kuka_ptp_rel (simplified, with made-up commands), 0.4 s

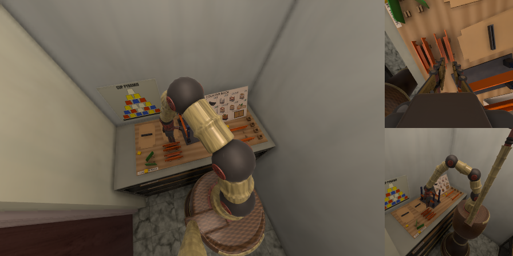R joints -22 25 37 91 0 26 -53, 531 202 149, 0 0 -100, 97 -26 0, 20. Torso joints 397. Base. Camera 45 176 1053, 51 -14 -85, -26 -96 0

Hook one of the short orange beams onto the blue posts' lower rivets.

PTP_REL {A1 -2.71, A2 3.79, A3 2.43, A4 -1.22, A5 0.28, A6 -4.96, A7 -9.57}
